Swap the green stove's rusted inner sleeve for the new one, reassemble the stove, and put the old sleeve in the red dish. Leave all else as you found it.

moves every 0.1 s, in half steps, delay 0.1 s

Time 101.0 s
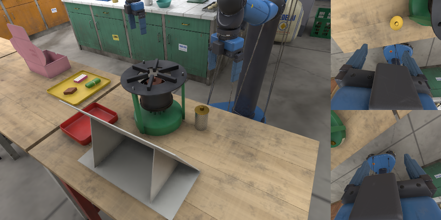C540 R463590507500600500443500582094e523555554 L545598408500600500443500582094e597562465

hold
B501500501
B504500505
R500500500 L500500500 B508500509
B513499513
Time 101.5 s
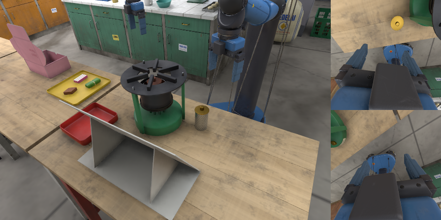C540 R462590506500600500443500582094e523555553 L546597407500600500443500582094e597562464

B517499518
B520500522
B523500525
B526499528
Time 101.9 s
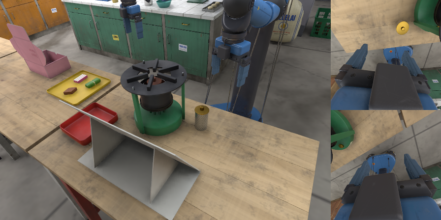C540 R459591492500600500438500578094e517555544 L547598399500600500438500578094e596562459

B528499531
B529500533
B531500534
B532500535
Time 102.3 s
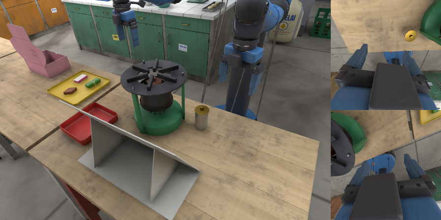C540 R455590471500600500431500572094e509555528 L552598386500600500431500572094e595562451

B532500536
B532500535
B531499534
B529499532
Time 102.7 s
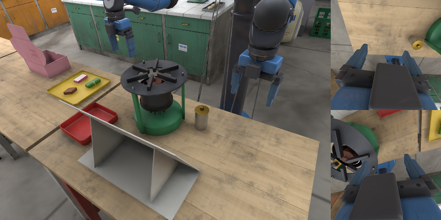C540 R454591445500600500423500564094e501555509 L559598372500600500423500564094e595562442

B527500530
B525500527
B522500524
B518499521
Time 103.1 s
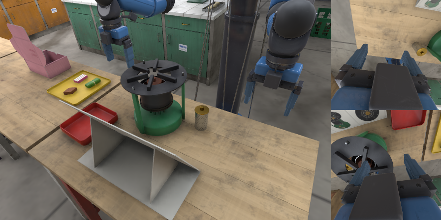C540 R454591425500600500418500557094e495555491 L566598361500600500418500557094e595562433

B515499517
B511500513
B507500508
hold
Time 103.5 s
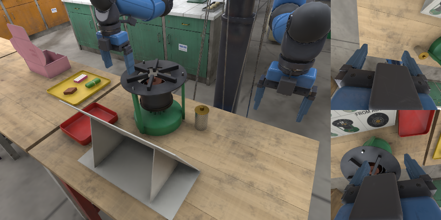C540 R456591414500600500415500553094e493555481 L570598356500600500415500553094e596562429

hold
hold
hold
hold
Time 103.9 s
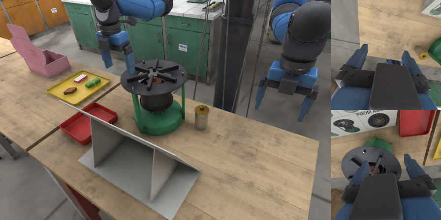C540 R456590414500600500415500553094e493555480 L571598356500600500415500553094e596562428

hold
R496502509496498502490 L487502505498504501500
R489500523491496505481 L469504514498512501500
R483498542485492510500 L447506524496520502500
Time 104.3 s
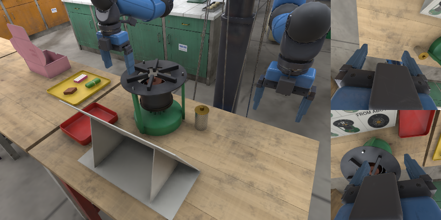C540 R455591415499600498415500552094e493556482 L569598356500600499417500555094e596562429

R479498560479490513471 L427506533494526505500
R474496576475488513500 L413506540494530505500
R471492584473486514461 L405504548494534505500
R473490588471486514500 L403500551496536504500
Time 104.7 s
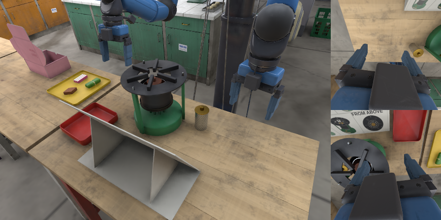C540 R450590429491598481411500545094e497565496 L552600364496600496430500571094e592563433

R474488587471488513460 L406494554496536506500
R476488582474488511468 L409488555498536505500
R480488571478488509473 L408484558498536505500
R484492553483492506500 L408482558498534505500
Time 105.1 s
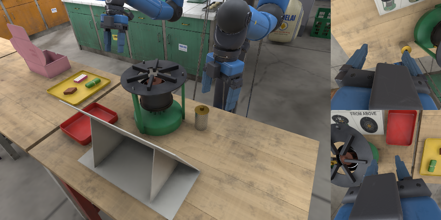C540 R445587447485590460407500536041e505572515 L531598376492600495452500588094e585563438

R490496534489496505500 L409484559500534504500
R495498516495498503500 L409486559500536504500
L411484559500534504500
L412484560500534504500
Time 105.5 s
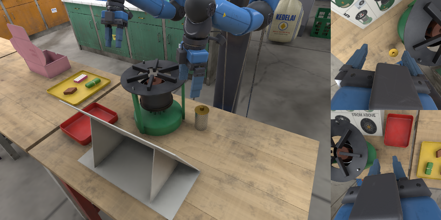C540 R443586454484587453405500532036e510573522 L511595389487599497477500597094e577561441

L410486561500534504500
L417488558500532504500
L429488550500528504500
L449490537499522503500
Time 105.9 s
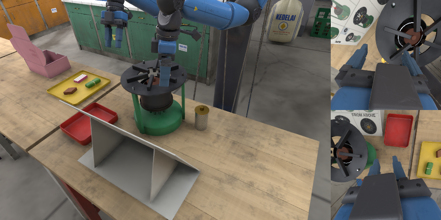C540 R443586454484587453405500533036e510573522 L492592402484599500502500600094e567557443

L468494525501514502500
L483496511501506502500
hold
hold
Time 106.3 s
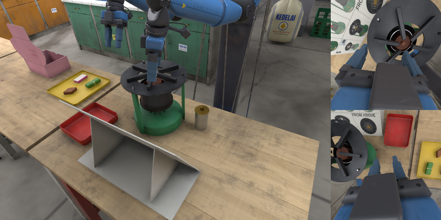C540 R443586454484587453405500533036e510573522 L486591406484599502511500599094e562554444

L501500502
hold
hold
L496504502500500496500
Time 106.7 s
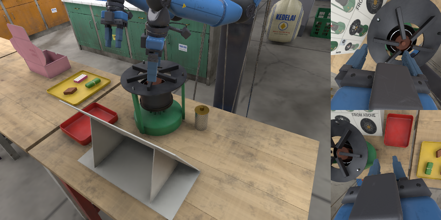C540 R443586454484587453405500533036e510573522 L486591407483599502510500599094e563554444

L492508502499500489500
L487516502499502485500
L484522504497502481500
L486528503498500483500
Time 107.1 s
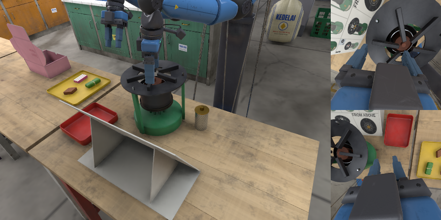C540 R443586454484587453405500533036e510573522 L484594407492600501511499599094e559551443

L490532503498500487500
L496530500
L499524498
L501518497
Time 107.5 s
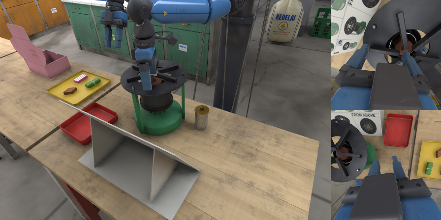C540 R442586454484587453405500533036e510573522 L482600407500600500511500599094e553547443

L501510497
L499504498
hold
hold
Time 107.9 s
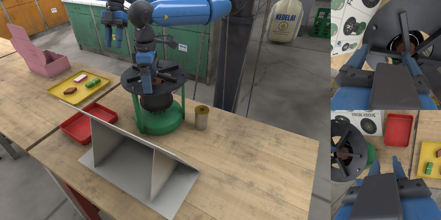C540 R443586454484587453405500533036e510573522 L482603407500600500511500599094e553546443

L501500502500500500460
L501500502500500500460
L500498500500500500460
hold
L500500500500500500460
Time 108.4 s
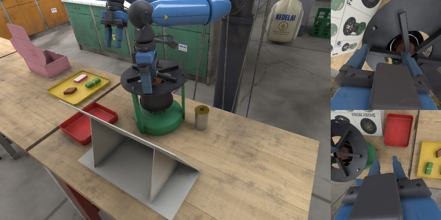C540 R443586454484587453405500533036e510573522 L482603407500600500511500599089e553546443

L500500500500500500490
L502500499500500500490
L502500499500500500490
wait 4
L500494500
L500486500
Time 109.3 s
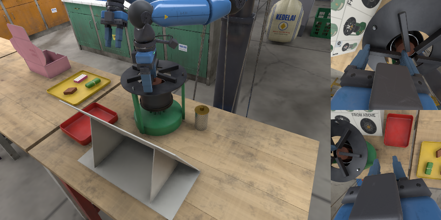C540 R443586454484587453405500533036e510573522 L482603407500600500511500599082e553546443

L501472502
L501458502
L505452497502498499500
R504500500 L512452489502494499500
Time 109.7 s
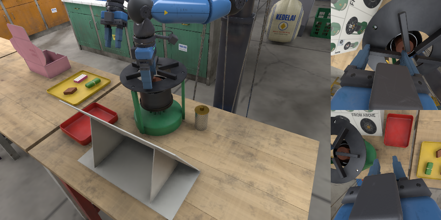C540 R443586453484587453405500533036e509573522 L482598407500600499511501599082e553547443

R514502493 L529458469502486499500
R528504484 L548472449503476501500
R548510471 L562486433503468501500
R569514459 L572494425502466499500
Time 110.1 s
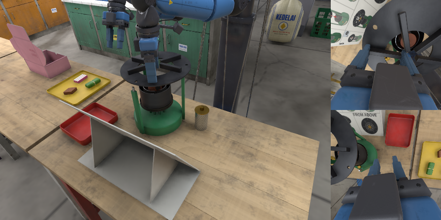C540 R445587452484587453405500533036e511574522 L488590400500600499501501600082e556547440

R583516451 L577496425502464499500
R590518448 L578500432503464501500
R591520445 L578504438501464502500
R589520446 L579508444500464500500
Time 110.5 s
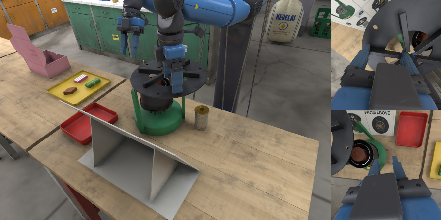C540 R462591441484587453406500533036e517574525 L504590384500600500473500596082e564550433

R585518450 L581512448502464499500
R575516458 L582516450503464501500
R555512468 L581528461503466501500
R537506479 L580540473502468499500
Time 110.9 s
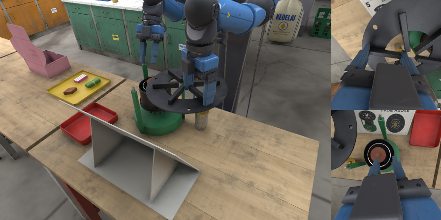C540 R480595430483587453406500533036e519574526 L522594372500600500448500585082e574554430

R518502491 L580554484500470500500
L580562493501472502500
L581564497501472502500
L581564497501470502500
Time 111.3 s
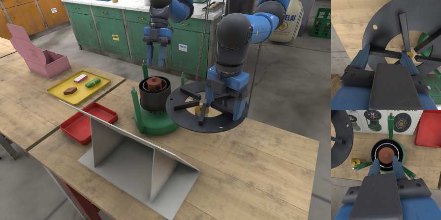C540 R485596427484587453405500533036e519574525 L539606367500600499429501570082e584560432

L580568498503472501500
L578568499503474501500
L576568500501474502500
L575570502501474502500
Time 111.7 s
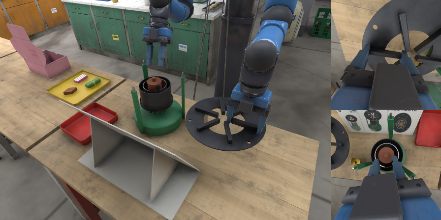C540 R485596427484587453405500533036e519574525 L557622366500600500415501553082e594565437

L575570502501474502500
L573570503501474502500
L562568502501478502500
L548566502501482502500
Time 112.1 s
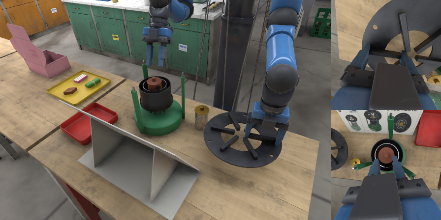C540 R485596427484587453405500533036e519574525 L574638366500600500406501534082e600568441

L528552502
L512534501499496503500
L502512499
hold
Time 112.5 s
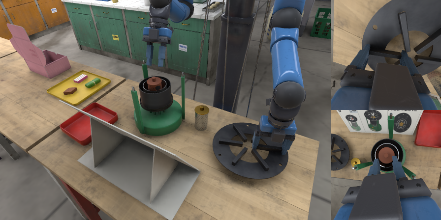C540 R485596427484587453405500533036e519574525 L581651366501600500403501526082e602568440

L499494503
hold
L499496503502500504500
hold
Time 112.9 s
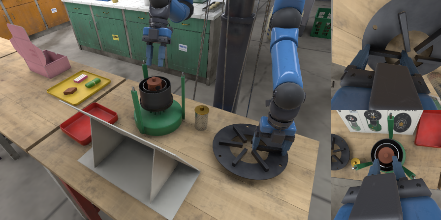C540 R485596427484587453405500533036e519574525 L581651366500600499403501525082e602568440

R499504498 L500500500
R497512495 L500504500
R497522490 L498510501
R495532487 L498518501
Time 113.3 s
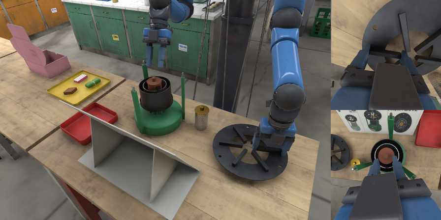C540 R485597426484587453405500533036e519574525 L581652366500600500403500525082e602568439

R494536483498500501500 L499522503502500504500
R494534483 L500518500
R495524487 L500512500
R498514492 L498508501
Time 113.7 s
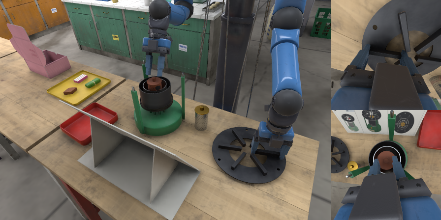C540 R484605423484587453405500533036e518574524 L581657366500600500403499525082e602566437

R499508498 L498502501
hold
hold
hold
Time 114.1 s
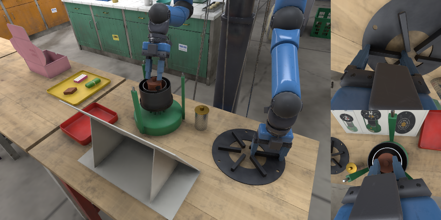C540 R483607422484586452405500533036e518574523 L581659366500600500403500525082e601566435

R501500502500500500464 L501502502500500500512
hold
hold
hold
L500500500
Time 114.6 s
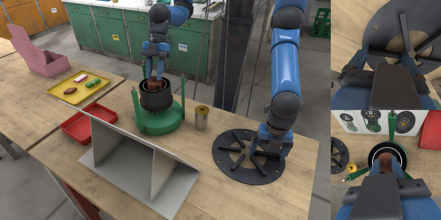C540 R483607422484586452405500533024e518574523 L581659366500600500403500525094e601566435

hold
R500498500
hold
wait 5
R500490500 L498490501
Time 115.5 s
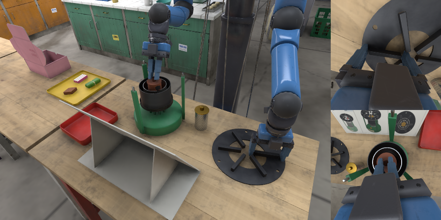C540 R483607422484586452405500533014e518574523 L581659366500600500403500525094e601566436

R500480500 L497478504498502501500
R501462502 L489466510496506502500
R501444502 L478460522496510502500
R500426500 L462454535493516504500
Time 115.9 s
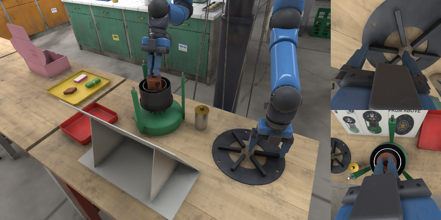C540 R483601422484586452405500533014e518574522 L579654368499600499404499528094e602568440

R495416498 L447452547490522503490
R479422490502504499500 L437454557488526504500
R462436483502508499500 L431456559488528506479
R439458477499512498500 L430456560488530508500
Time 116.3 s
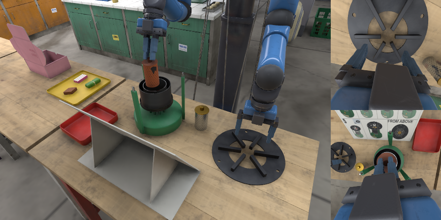C540 R480584420483587453406500534014e515573515 L567643378495599491410500544093e603572453

R423482476499514498500 L429456563488530508475
R412508482500516500500 L427458564488530508500
R405526490500516500500 L427460564489530510489
R405538499500516500500 L428460566489528510500
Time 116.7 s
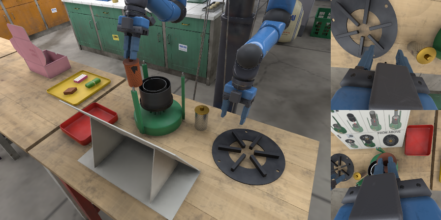C540 R463583416479587455410501544014e508570505 L552634392487598484422500563054e607574465

R407544502499514503500 L428462566489528510488
R408550504499514503500 L432466561492528511500
R409552506499514503500 L439470553494524510500
R409552506499514503500 L455478539495518507500
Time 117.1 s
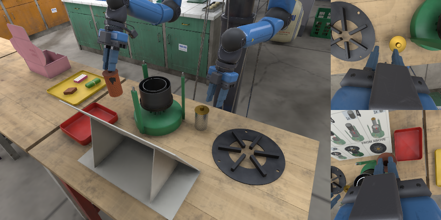C540 R442593416474587458416501554014e502568503 L537626405476595481437500577037e610574470

R409552506501514502500 L471486526498512505500
R409554506500514500500 L484494513
R411554507498514501500
R418550506499512503500 L500500500
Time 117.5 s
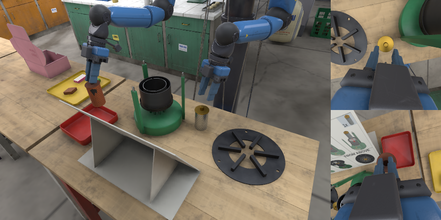C540 R422605417470587460422501562014e494565500 L531623410472594481442500582037e610574471

R427542506501510502500
R446530505501508502500
R466520504501506502500
R486510503
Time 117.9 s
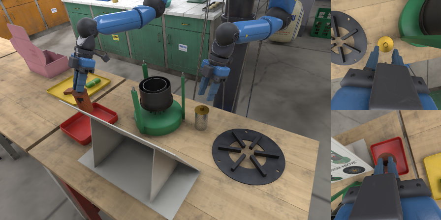C540 R408613418466587463426500567014e486561496 L531623410472594481442500582037e610574471

hold
hold
hold
R500500500
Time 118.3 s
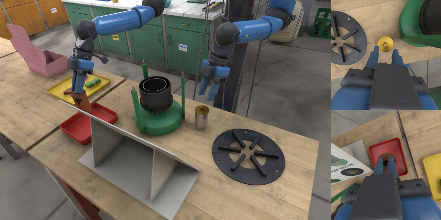C540 R407614418466587464427500568014e485560495 L532623410472594481442499582037e610574471

hold
L497504499
L496512497
L493524495
L489536492498500501500
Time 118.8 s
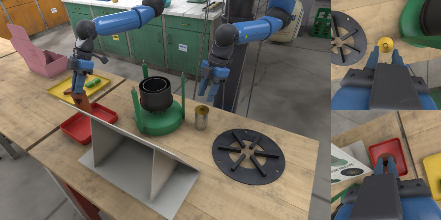C540 R407614418466587464427500568014e485560495 L531625410472594481442499582037e610574471

L487540493
L487538493
L490530494
L496518496
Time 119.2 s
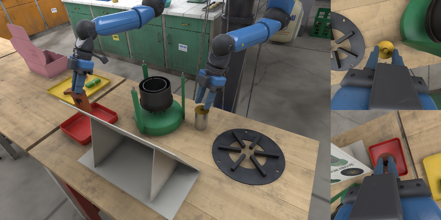C540 R407614418466587464427500568014e485560495 L528633408472594480442500582037e608574469

L499508498
hold
hold
L501500502500500500463
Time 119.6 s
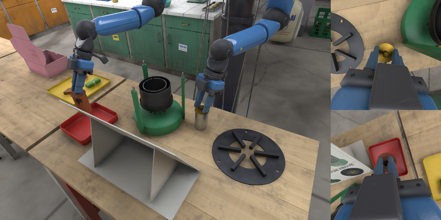C540 R407614418466587464427500568014e485560495 L528636407472594480442500582037e607574468

hold
hold
hold
hold
hold
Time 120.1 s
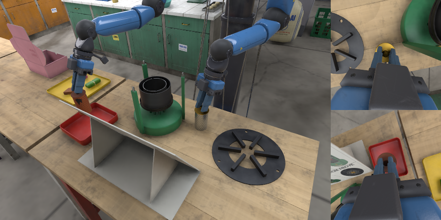C540 R407614418466587464427500568014e485560495 L528636408472594480442500582016e607574468

hold
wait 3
L499488498
L496474497500502500500
L488448495
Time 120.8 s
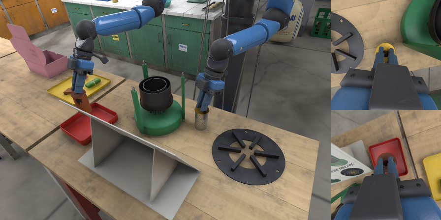C540 R407614418466587464427500568014e485560495 L528635408472594480442500582015e607574468

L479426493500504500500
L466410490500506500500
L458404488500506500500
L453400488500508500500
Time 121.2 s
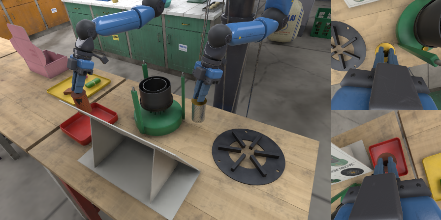C540 R407614418466587464427500568014e485560495 L523620406471594481445500584015e603574465

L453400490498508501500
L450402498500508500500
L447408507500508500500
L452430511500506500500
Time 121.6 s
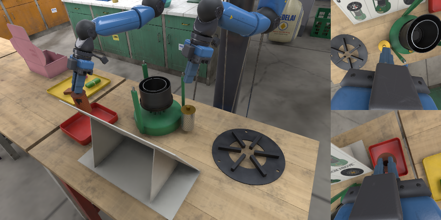C540 R407614418466587464427500568014e485560495 L513598404470594482450500587000e592571458

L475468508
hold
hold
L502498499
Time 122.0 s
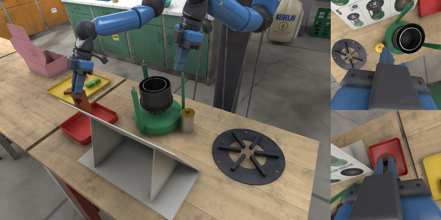C540 R407614418466587464427500568014e485560495 L506589406470594483452501588000e585568455

hold
L502504499500502500500
L506516499499508503500
L513532495497516504510
